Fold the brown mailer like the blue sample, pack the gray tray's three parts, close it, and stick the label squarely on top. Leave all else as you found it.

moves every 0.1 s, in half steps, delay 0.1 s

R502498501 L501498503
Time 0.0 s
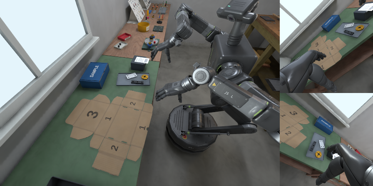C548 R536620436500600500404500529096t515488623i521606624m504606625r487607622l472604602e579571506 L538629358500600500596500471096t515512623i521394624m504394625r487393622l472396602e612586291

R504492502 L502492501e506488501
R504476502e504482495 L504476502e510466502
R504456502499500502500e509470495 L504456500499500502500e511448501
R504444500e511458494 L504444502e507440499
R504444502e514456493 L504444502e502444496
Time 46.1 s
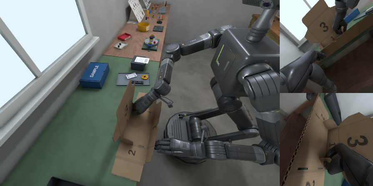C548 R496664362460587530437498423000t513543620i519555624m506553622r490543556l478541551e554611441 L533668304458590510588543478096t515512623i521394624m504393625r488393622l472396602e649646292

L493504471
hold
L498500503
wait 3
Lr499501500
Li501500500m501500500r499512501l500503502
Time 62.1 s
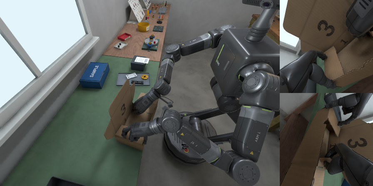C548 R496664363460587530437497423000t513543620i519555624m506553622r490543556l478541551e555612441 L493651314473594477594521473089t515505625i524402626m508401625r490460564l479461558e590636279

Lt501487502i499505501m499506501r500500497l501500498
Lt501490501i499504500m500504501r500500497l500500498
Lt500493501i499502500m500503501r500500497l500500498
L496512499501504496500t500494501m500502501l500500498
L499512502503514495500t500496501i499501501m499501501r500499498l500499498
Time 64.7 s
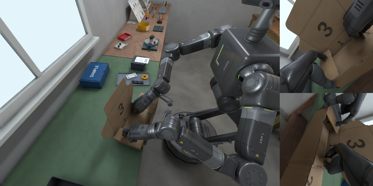C548 R496662363462587530437499423000t514543620i519555624m506554623r490543556l478541551e554610442 L493652315476596489591518463088t515506625i523403626m506403626r490459560l478460554e591631275

R499512504 L503498502492512483500t500491501i500503500m500502500r500500501
R499514504 L503496502490514479500t500488501i500505500m500505500r500499498l500499498
R501516506 L502492501488512475500t499489501m500506500
R500516507 L497488501486508471500t499493500r500499497l500499498
R498516506 L494486501484508467500t499497500i500499500m501504501r500499497l500499498
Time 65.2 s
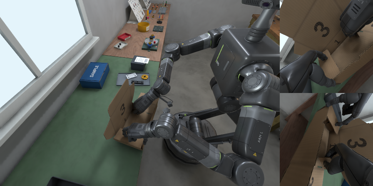C548 R496663363461587530437498423000t514543620i519555624m506553623r490543556l478541551e554611442 L494651314488598484589504455079t517499626i523408626m506402625r490458560l479460554e585627275

R497516508 L493488500484516470500t499500500r500499498
R497518508 L495492494487526477500t499510498i500494499m501497500r500501505l500501504
L495496489489536488500t499509499m501495500
L497500491495530497500t500507499
Lm501496500r500500502l500500502
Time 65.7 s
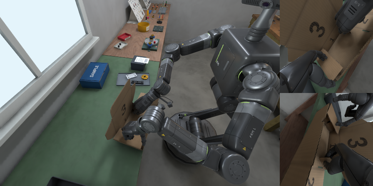C548 R496664363461587530437498423000t514543620i519555624m506553622r490543556l478541551e554611442 L493647312504596472578480441084t515502625i523403625m506403625r490459562l478460556e574622279

L498502499500504500500r500500502
Lm500496500r500500502l500500502
hold
R499500502500500500500 L499500502r500501501l501500501
Lr500501501
Ll501501501
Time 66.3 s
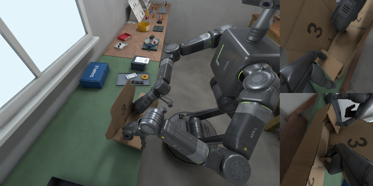C548 R496663363461587530437498423000t514543620i519555624m506553623r490543556l478541551e554611442 L493647311502596471574479436088t515505624i523402625m506402625r490459565l478460559e574622279

hold
Rt505529483i501482492
Lm500497501
hold
Lm500498501
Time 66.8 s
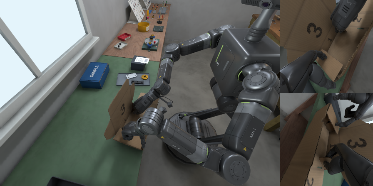C548 R496663362461587530437498423000t513543620i517555624m505553623r490543556l478541551e554611442 L493647311502596471574479436089t515505624i523402625m506400625r490460566l479461560e574622279

R501508506499502497500 L500502500500502500500
R502518508501502496500 L498502499497504501500m500499500
R503520509501502496500 L498502496497512501500
R500518510 L496502492496526502500
L493504488498536503500
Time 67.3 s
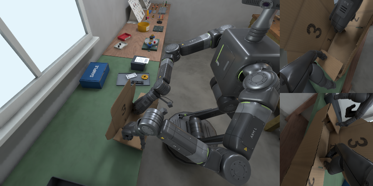C548 R496664363462587530436498423000t513543620i517555624m505553622r490543556l478541551e555611442 L493647311499596470570479432089t515505624i523402625m506400626r490460566l479461560e574621279

L493504485498540506500
L493504485502540508500m501501500
L492504487504542508500m501502500
L491504489506542509500
L491504489506540509500m500502500
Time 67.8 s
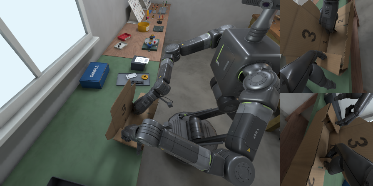C548 R496664362462587530436498423000t513543620i517555624m505553622r490543556l478541551e555611442 L490648308484595475543484411090t515505624i523401625m507400625r490460566l479461560e575620277

L490506490509540508500i501501501
L488506492512538508500
L488506492513538506500
L487506494513538506500
L488506497514536507500i501503500
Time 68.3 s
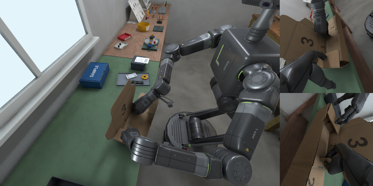C548 R496664362462587530436498423000t513543620i517555624m505553622r490543556l478541551e555611442 L487649306470595494508497400089t515505624i523400625m507401625r490460566l479461560e573621279

L488508497515536506500
L489510495519534504500
L488512497522532500500
L488512497523528501500i501503501
L488512499523526499500
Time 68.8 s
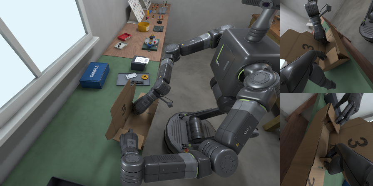C548 R496664362462587530436498423000t513543620i517555624m505553622r490543556l478541551e555611442 L484652305469593521479515403089t515505624i523401625m507401625r490460566l479461560e564619286

L493508500517518500500
Rt506529484i502481491m499484491
Rt507530483i503482491m499485492 L500502500500502500500
Li501503501
hold
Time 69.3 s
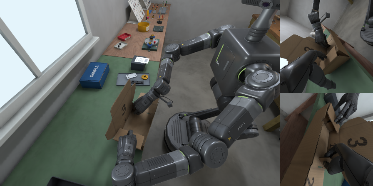C548 R496664363462587530436498423000t514543620i519555624m507553622r490543556l478541551e554611442 L483653306472591531472523407089t515505624i524402625m507401625r490460566l479461560e558616290

Lt501491500
Lt503476500
Lt504463500
Lt503468499
Lt503472496
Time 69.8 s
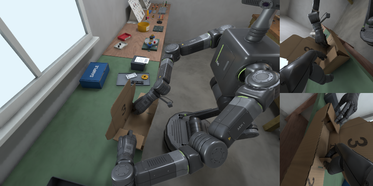C548 R496664363462587530436498423000t514542620i518554624m507553622r490543556l478541551e555611442 L483653306472591531472523407059t519476625i524402626m507401625r490460566l479461560e558616290

Lt502481496
hold
Lt501495499
Lt500494498
Lt500490495
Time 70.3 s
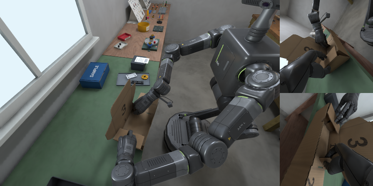C548 R496664363462587530436498423000t514542620i518554624m507553622r490543556l478541551e555611442 L483653306472591531472523407038t521454622i524401626m507401625r490460566l479461560e558616290

Lt499490495
Lt499492495
Lt498493495
hold
hold
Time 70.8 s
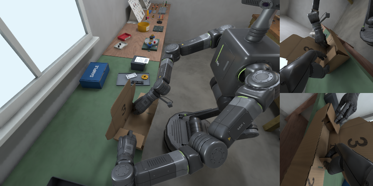C548 R496664363462587530436498423000t514542620i518554624m507553622r490543556l478541551e554611442 L483653306472591531472523407034t519449619i524399625m507401625r490460566l479461560e558616290

L502496501
L503494502
hold
hold
Lt498502503
Lt498501503
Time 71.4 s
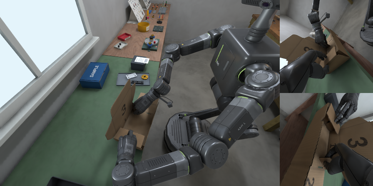C548 R496664363462587530436498423000t514542620i518554624m507553622r490543556l478541551e555611442 L483653306472591531472523407033t518449618i524400625m507401625r490460566l479461560e559616290

hold
Lt499498500
Lt500496498
L503502502498504499500t499498498
L508504503496508499500
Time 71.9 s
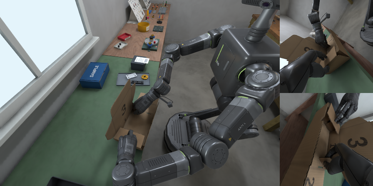C548 R496664363462587530436498423000t514542620i518554624m507553622r490543556l478541551e555611442 L483652306472591531472523407034t517450621i524401626m507401625r490460566l479461560e559616290

L508506506492508497500
L508508510489504498500
L507510512487502498500t501500500
L508514513484502499500t502498499
L505516513478502500500t504495497
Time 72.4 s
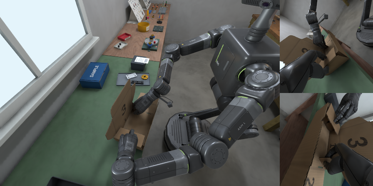C548 R496664363462587530436498423000t514542620i518554624m507553622r490543556l478541551e554611442 L485653307474593527469518407035t514452621i522402626m507401625r490460566l479461560e559616290

L505520513473502501500t505492495
L505520513470502501500t506490495
L504514512471502500500t506488493
L504516512472502498500
L505518511473500496500
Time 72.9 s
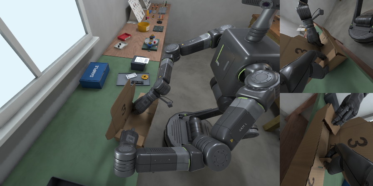C548 R496664363462587530436498423000t514542620i518554624m507553622r490543556l478541551e554611442 L485653308473596509468500405034t516451619i521402626m507401625r490460566l479461560e561617288

L503520509478500497500t501501503
Lt502498502
Lt503494500
L503524502t503490496
Lt503490495
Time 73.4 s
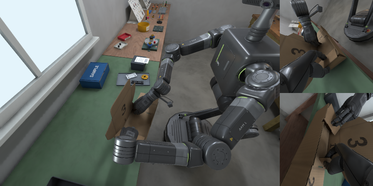C548 R496664363462587530436498423000t513542621i518554624m507553622r490543556l478541551e555611442 L485653309474597499468490406036t517454623i521404626m507401625r490460566l479461560e560617289

Lt502494496
L502524504
R500516507 L502520504497502498500
L501512503501502496500
R498510506 L502508504502500497500
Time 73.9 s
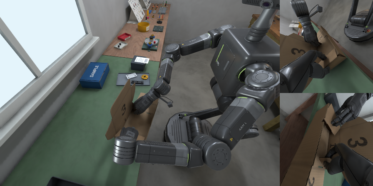C548 R496664363462587530436498423000t513542621i518554624m507553622r490543556l478541551e555611442 L485653309474597500468491406036t517454622i521404626m507401625r490460566l479461560e560617289

R498506506 L504508508499500497500
R500502507 L506508509t501496499
R500500507 L507508512494502501500t502492497
R500500507 L507508512492502502500t502488494
L505510511488500499500
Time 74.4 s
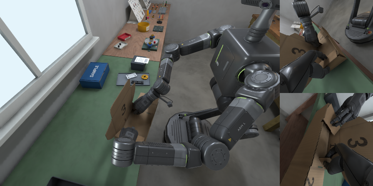C548 R496663363463588530436499423000t514542621i518554624m507553623r490543556l478541551e554611442 L485653309476597501468493405036t517454622i523405626m507401625r490460566l479461560e560617289

L505512511488500499500t503487493
L505514511489502498500t503485492
L504518508491502496500
L504520508491500496500
L504520508491500496500t500497500
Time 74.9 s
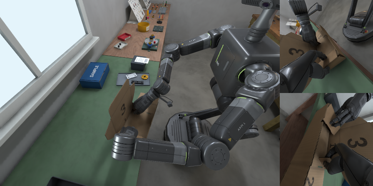C548 R496663363463588530436499423000t514542621i518554624m507553623r490543556l478541551e554611442 L485653309477597495469488406036t517453621i523403626m507401625r490460566l479461560e559617289

Lt501494499
Lt502489496
Lt503485493
hold
L504518505t503485493
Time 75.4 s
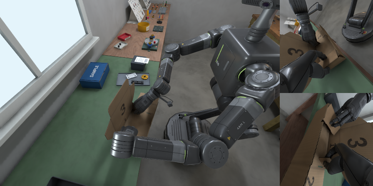C548 R496663363463588530436499423000t514542621i518554624m507553623r490543556l478541551e554611442 L486653309478597493469486406037t516454622i522404626m507401625r490460566l479461560e559616290

R498498506 L504510505
L507502505
L507500507494500501500
L508502510
R501496506 L508502513t500497498
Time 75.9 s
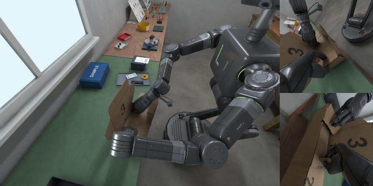C548 R496663363463588530436499423000t514542621i518554624m507553623r490543556l478541551e554611442 L486653309479597492469486406036t517453622i523402626m507401625r490460566l479461560e559616289

L508502513t500494496
L507504512
Lt500490495
Lt500487493
Lt501484492
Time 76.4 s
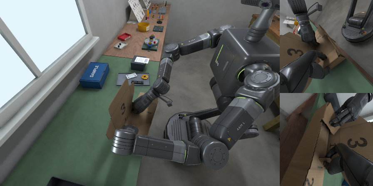C548 R496663364463588531436499423000t514542621i518554624m507553623r490543556l478541551e554611442 L486653311478597492469485406037t517455622i523404626m507401625r490460566l479461560e560617289

hold
L504504508
hold
L505506506499500502500
L507510505502498501500t499496499
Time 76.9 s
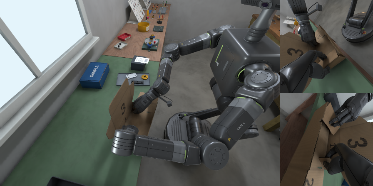C548 R496663364463588531436499423000t514542621i518554624m507553623r490543556l478541551e554611442 L486653310478597492469485406036t517453621i523402626m507401625r490460566l479461560e560617289

L506512502502498504500t499492497
L506514502501500506500t500487495
L504516501t502483492
Lt503482491
hold
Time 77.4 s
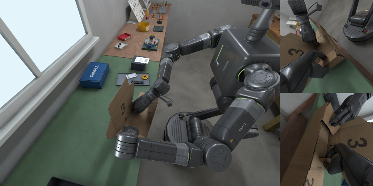C548 R496663364463588530436499423000t514542621i518554624m507553623r490543556l478541551e554611442 L487654310476597495471488405035t516451621i522401625m507401625r490460566l479461560e562618288

hold
hold
Rt504531482i502483492 Lt506477484i499509501m497515500
Lt506477483i499510501m497516500
Lm498515500
Li500508501
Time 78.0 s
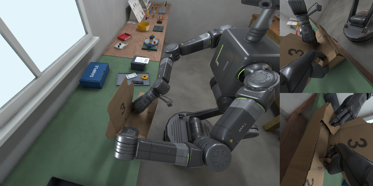C548 R496663364463588530436499423000t513542621i517554624m507553623r490543556l478541551e554611442 L487654310476597496470488405033t516450620i521402625m505402625r490460566l479461560e562618288

Lm500513500
hold
Li500508501
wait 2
R502504501
R503510499
R504512501
R503516502
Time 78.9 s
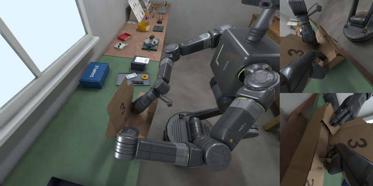C548 R496663363462588530436499423000t513542621i518554624m507553623r490543556l478541551e554611442 L487654310476597496470488405033t516451619i521403625m504403625r490460566l479461560e561618288

hold
hold
Lt500501501i500498500m500498500
Lt495526507i500497500m500497500
Lt493537507i500497500m500496500
Lt494530504i501497500m501497500
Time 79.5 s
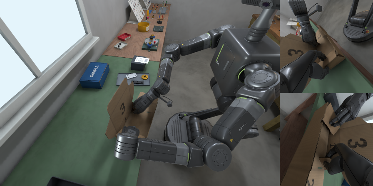C548 R496663363462587530436498423000t513542621i518554624m507553622r490543556l478541551e555611442 L487654310476597495470488405041t514458622i520401625m504402625r490460566l479461560e562618288

Lt500499500i502498500m501500500
Lt503484498i503499500m500502500
Lt503483498i504500500
Lt502490498i504501500
Li504502500
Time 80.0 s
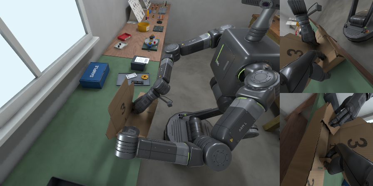C548 R496663363462587530436498423000t513542621i518554624m507553622r490543556l478541551e555611442 L487654310476597495470487405054t512469625i521400625m505401625r490460566l479461560e562618288

Li503503500
Li501503501m500501500
hold
Li499503502m500502500
R503510502 L499504497502500497500m500501500
R502500501 L495496494513500492500i499503501
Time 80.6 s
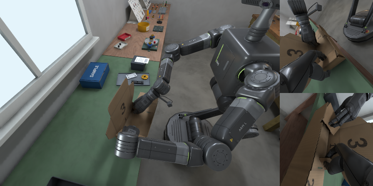C548 R496663363462587530436498423000t513542621i518554624m507553623r490543556l478541551e555611442 L487654311476597495470488405048t513465624i521401625m505402625r490460566l479461560e562619288

R502496501 L491492492523500491500i500503501
R502496501 L494490491527500496500i500504500
L500490493522500500500i501503500
Li501500499
L503496499i501501499
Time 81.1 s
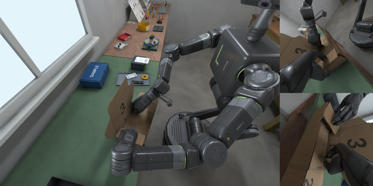C548 R496663364463588530436499423000t513542621i518554624m507553623r490543556l478541551e554611442 L486653309481597513470507405048t513465624i521402625m505402625r490460566l479461560e559617290

L502498501500500500500
Li500501500
Li500501501
Li500503502
Li500505502
L504500501i500504502
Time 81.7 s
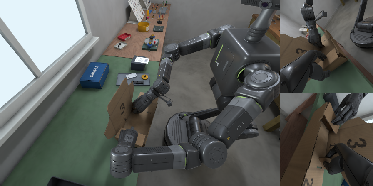C548 R496663364463588530436499423000t513542621i518554624m507553623r490543556l478541551e554611442 L486653309481597514470507405048t513465624i521401625m505402625r490460566l479461560e559617290

hold
Li500502500
Li500501499
Li501497498
Li501498498
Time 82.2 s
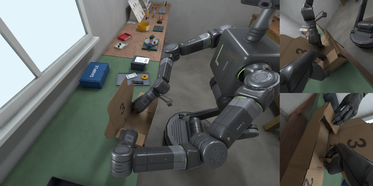C548 R496663364463588530436499423000t513542621i518554624m507553623r490543556l478541551e554611442 L486653309481597514470507405047t513465624i520402625m505402625r490460566l479461560e559617290

Lt503490498i502499499
L503498502t503486496m500499500
Li501501502
Lt502491497i500506503m500499501
Lt503488495i499508503
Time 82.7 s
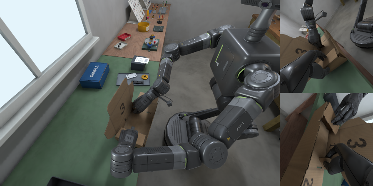C548 R496663364463588530436499423000t513542621i518554624m507553623r490543556l478541551e554611442 L486653309481597513470507405040t515455622i522399624m505401625r490460566l479461560e559617290

Lt504485493i498510503m500501500
Lt504487493i497509502
Li497505500
Lt503495496i498494497
hold
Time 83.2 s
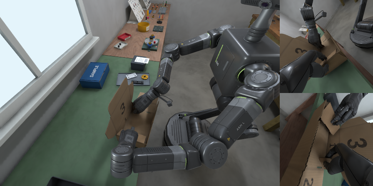C548 R496663363463588530436499423000t513542621i518554624m507553623r490543556l478541551e554611442 L486653309481597513470507405026t518445618i520405627m505402625r490460566l479461560e559617290

hold
Lt497512506i504503501
Lt496516508i503503501
Lt495517507i502503501
L503498502497500501500t499503501i501504501
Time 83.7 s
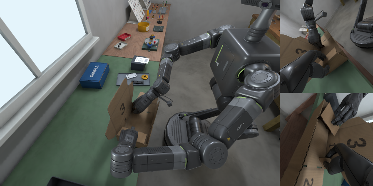C548 R496663363463588530436499423000t513542621i518554624m507553623r490543556l478541551e554611442 L486653309481597514470507405037t517453622i521400624m505402625r490460566l479461560e559617290

R502500501 L504498505491500503500t501494498i501505501
Rt506531482m498484490 L505498511485500504500t502492497
L505500511483500503500t502494498i501504501
L505504511484500501500t501497499i501502501
L504508508486500500500i501499500
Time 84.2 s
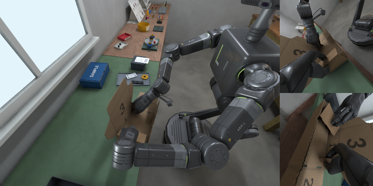C548 R496663363463588530436499423000t513542621i517554624m505553623r490543556l478541551e554611442 L486653310479598506470499405035t517453621i521404625m505402625r490460566l479461560e560618289

L504512505486500500500t500498499i501496499
L502518504487500501500t501496497i501493499
L502520504487500501500t501495496i502492498
L502520504t501495496i502493498
R501498503 Lt501492495i503497499m500503501
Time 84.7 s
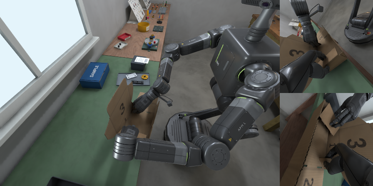C548 R496663363463588530436499423000t513542621i517554624m505553623r490543556l478541551e554611442 L487653311478597497470490405037t517452620i521398624m504400624r490460566l479461560e561618289

L502516501t502488493i502503501m501506502
hold
Lt499503502i498507502m501505501
Lt496524505i497512503m501509502
Lt496528504i497516503m501512502
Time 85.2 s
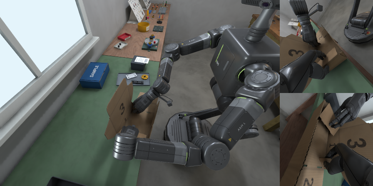C548 R496663363463588530436499423000t513542621i517554624m505553623r490543556l478541551e554611442 L487654311478597497470490405039t517451619i522396623m504398624r490460566l479461560e560618289

R502500501 Lt494538503i498517503m502512503
Lt494537500i498516502m502511503
Lt495528499i499514501m502508502
Lt497520497i499509500m503504501
Lt498513497i500505500m503501500
